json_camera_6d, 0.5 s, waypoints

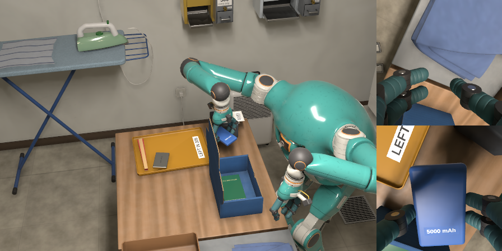R 146 38 2018, 11 71 70, 76 -51 40, 52, tips 0 -34 145, 12 36 147, -12 36 147. L 306 291 1606, -13 81 57, -82 23 -52, 24, tips 0 21 145, 12 -20 146, -12 -20 146. Base. Camera 2197, -4 -79 -61
{"right": {"position": [0.146, 0.038, 2.018], "rotation": [-0.645, -0.485, 0.591, 0.757, -0.513, 0.405], "gripper": 0.052, "thumb": [0.000, -0.034, 0.145], "index": [0.012, 0.036, 0.147], "middle": [-0.012, 0.036, 0.147]}, "left": {"position": [0.306, 0.291, 1.606], "rotation": [0.555, 0.537, -0.635, -0.821, 0.233, -0.520], "gripper": 0.024, "thumb": [0.000, 0.021, 0.145], "index": [0.012, -0.020, 0.146], "middle": [-0.012, -0.020, 0.146]}, "base": [0.000, 0.000, 0.000]}

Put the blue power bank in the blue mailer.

{"right": {"position": [0.176, 0.161, 1.876], "rotation": [-0.126, -0.601, 0.789, 0.990, -0.029, 0.136], "gripper": 0.038, "thumb": [0.000, -0.016, 0.141], "index": [0.012, 0.021, 0.144], "middle": [-0.012, 0.021, 0.144]}, "left": {"position": [0.306, 0.291, 1.606], "rotation": [0.555, 0.538, -0.635, -0.821, 0.233, -0.521], "gripper": 0.024, "thumb": [0.000, 0.021, 0.145], "index": [0.012, -0.020, 0.146], "middle": [-0.012, -0.020, 0.146]}, "base": [0.000, 0.000, 0.000]}
